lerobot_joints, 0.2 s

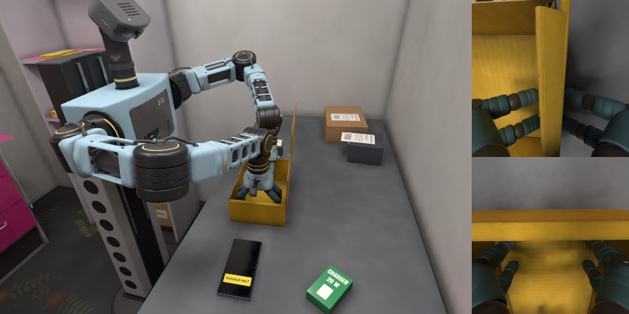R joints 96 22 -106 99 -86 75 72, 436 -34 796, 0 0 -100, -100 -6 0, 92, tips 18 -54 131, 19 54 131, -19 54 131, -19 -54 131. L joints 104 43 -118 112 94 -63 -21, 429 134 783, 1 -11 -99, -6 99 -11, 22, tips 19 20 107, 19 -18 106, -19 -18 107, -19 18 106. Torso joints 582. Base. Camera 593 -656 1342, -29 82 -50, 95 29 -7
{"right_j1.pos": 96.2, "right_j2.pos": 22.0, "right_j3.pos": -106.0, "right_j4.pos": 98.9, "right_j5.pos": -86.3, "right_j6.pos": 75.5, "right_j7.pos": 72.0, "right_grip.pos": 82, "right_thumb_x.pos": 18.4, "right_thumb_y.pos": -53.9, "right_thumb_z.pos": 131.0, "right_index_x.pos": 18.6, "right_index_y.pos": 54.0, "right_index_z.pos": 131.3, "right_middle_x.pos": -18.6, "right_middle_y.pos": 54.3, "right_middle_z.pos": 131.4, "right_ring_x.pos": -18.6, "right_ring_y.pos": -53.9, "right_ring_z.pos": 131.2, "left_j1.pos": 103.6, "left_j2.pos": 43.4, "left_j3.pos": -117.8, "left_j4.pos": 112.4, "left_j5.pos": 94.5, "left_j6.pos": -63.5, "left_j7.pos": -21.2, "left_grip.pos": 19, "left_thumb_x.pos": 18.5, "left_thumb_y.pos": 20.0, "left_thumb_z.pos": 107.2, "left_index_x.pos": 18.6, "left_index_y.pos": -17.8, "left_index_z.pos": 106.1, "left_middle_x.pos": -18.6, "left_middle_y.pos": -17.9, "left_middle_z.pos": 106.6, "left_ring_x.pos": -18.6, "left_ring_y.pos": 17.6, "left_ring_z.pos": 106.2, "t1.pos": 582.1, "forward.pos": 0.0, "left.pos": 0.0, "turn_left.pos": 0.0}

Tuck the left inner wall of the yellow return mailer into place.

{"right_j1.pos": 95.8, "right_j2.pos": 21.9, "right_j3.pos": -106.4, "right_j4.pos": 98.9, "right_j5.pos": -86.8, "right_j6.pos": 75.1, "right_j7.pos": 72.0, "right_grip.pos": 80, "right_thumb_x.pos": 18.4, "right_thumb_y.pos": -52.5, "right_thumb_z.pos": 131.3, "right_index_x.pos": 18.6, "right_index_y.pos": 52.3, "right_index_z.pos": 131.2, "right_middle_x.pos": -18.6, "right_middle_y.pos": 53.3, "right_middle_z.pos": 131.0, "right_ring_x.pos": -18.6, "right_ring_y.pos": -54.9, "right_ring_z.pos": 131.2, "left_j1.pos": 103.1, "left_j2.pos": 44.9, "left_j3.pos": -117.6, "left_j4.pos": 112.4, "left_j5.pos": 95.1, "left_j6.pos": -62.9, "left_j7.pos": -22.9, "left_grip.pos": 9, "left_thumb_x.pos": 18.5, "left_thumb_y.pos": 14.1, "left_thumb_z.pos": 105.3, "left_index_x.pos": 18.6, "left_index_y.pos": -10.5, "left_index_z.pos": 103.8, "left_middle_x.pos": -18.6, "left_middle_y.pos": -11.1, "left_middle_z.pos": 103.7, "left_ring_x.pos": -18.6, "left_ring_y.pos": 10.7, "left_ring_z.pos": 103.8, "t1.pos": 581.7, "forward.pos": 0.0, "left.pos": 0.0, "turn_left.pos": 0.0}
